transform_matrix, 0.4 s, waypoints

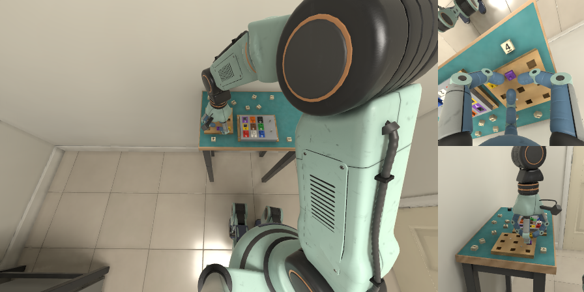R 396 258 832, -1 -1 -100, 81 59 -1, 26, tips 0 -21 132, 18 10 132, -18 11 132. Base. Camera 36 217 1429, 41 5 -91, 11 -99 0
matrix: -0.588 0.809 -0.011 0.396 0.809 0.588 -0.006 0.258 0.002 -0.012 -1.000 0.832; gripper: 0.026; thumb: 0.000 -0.021 0.132; index: 0.018 0.010 0.132; middle: -0.018 0.011 0.132
base: 0.000 0.000 0.000

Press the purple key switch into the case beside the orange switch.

matrix: -0.588 0.809 -0.011 0.394 0.809 0.587 -0.005 0.256 0.002 -0.012 -1.000 0.823; middle: -0.018 0.010 0.132
